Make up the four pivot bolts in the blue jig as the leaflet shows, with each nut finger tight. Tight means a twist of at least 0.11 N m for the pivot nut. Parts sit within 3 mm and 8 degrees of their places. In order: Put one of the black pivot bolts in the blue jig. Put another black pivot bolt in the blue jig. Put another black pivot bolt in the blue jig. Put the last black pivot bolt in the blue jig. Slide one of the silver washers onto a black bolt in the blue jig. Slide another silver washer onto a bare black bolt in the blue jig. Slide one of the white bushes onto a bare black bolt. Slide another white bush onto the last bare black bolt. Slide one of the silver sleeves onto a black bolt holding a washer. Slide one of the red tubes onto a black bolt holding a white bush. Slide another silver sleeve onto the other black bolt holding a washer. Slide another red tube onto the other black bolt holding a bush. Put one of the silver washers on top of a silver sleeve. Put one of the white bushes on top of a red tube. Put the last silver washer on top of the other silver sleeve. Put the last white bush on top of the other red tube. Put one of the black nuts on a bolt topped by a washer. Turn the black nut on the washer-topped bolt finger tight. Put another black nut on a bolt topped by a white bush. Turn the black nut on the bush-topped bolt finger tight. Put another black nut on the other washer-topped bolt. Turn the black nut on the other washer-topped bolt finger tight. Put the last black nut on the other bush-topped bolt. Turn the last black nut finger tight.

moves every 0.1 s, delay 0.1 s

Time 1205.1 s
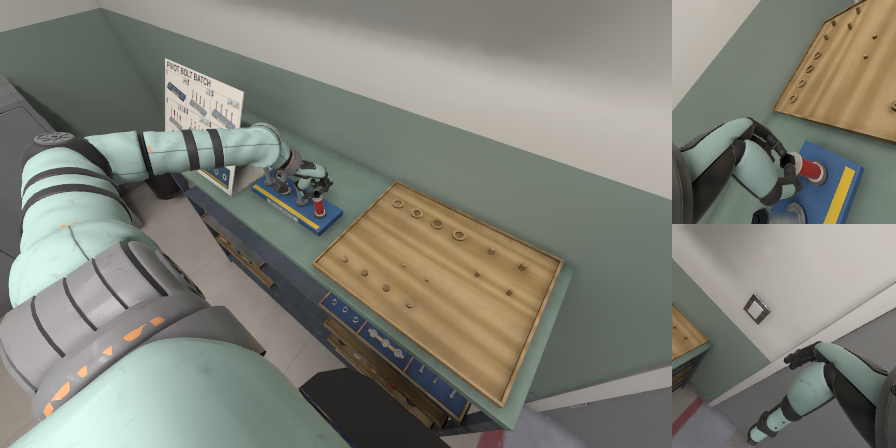C551 R627519248500600500565500576080t513490603i518589604m503590605e611518169 L483623379498600500404498472006t515475590i515450591m506463555e406560331 E540547

L501498498499553499500
L501499497499554499500m500499499
L501499498499553500500
L501498498500537500500
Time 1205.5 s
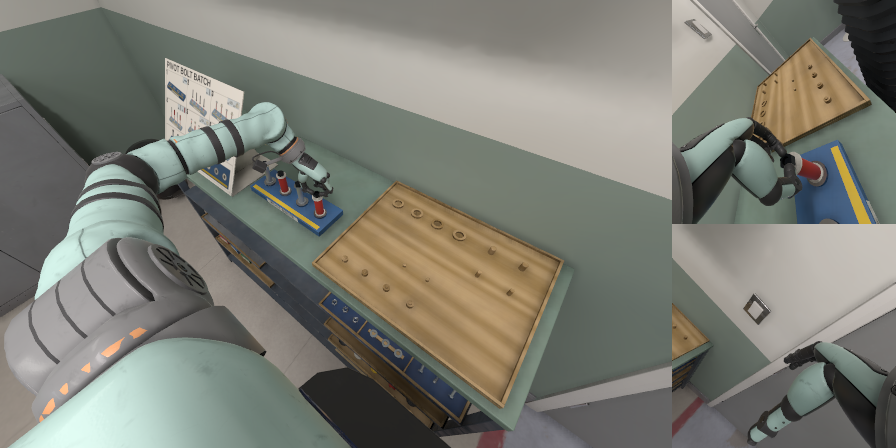C551 R627519247500600500565500576080t513490603i518589604m503590605e611518169 L483623378500600500413500549006t515475590i515450591m506463553e420571339 E540547

hold
L499498498500503501500
hold
hold
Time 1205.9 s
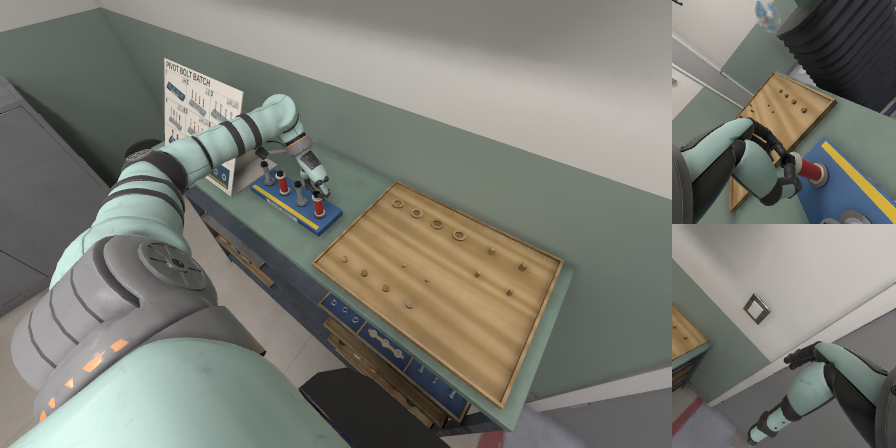C551 R627519247500600500565500576080t513490603i518589604m503590605e611518169 L483622378500600500427500568006t515475591i515450591m506462553e423571340 E540547

Lt500494497i501505497
Lt500497499i500502499
Lt500501500i500499500
hold
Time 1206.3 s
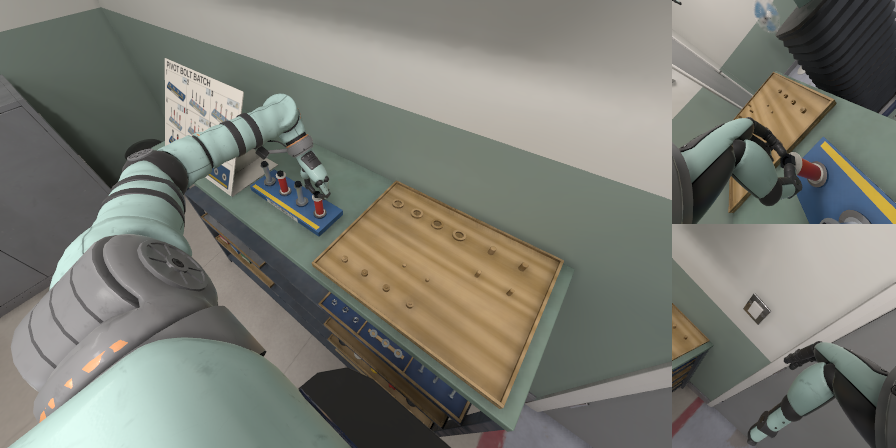C551 R627519247500600500565500576080t513490603i518589604m503590605e611518169 L483622378499600500427499568006t515475591i515449591m506462553e423571340 E540547

Lt500502500i500498500
Lt500503500i500498500
Lt500505501i500496500
Lt499503500i499496500m500500501
L500499499500498500500t499500500m500501505
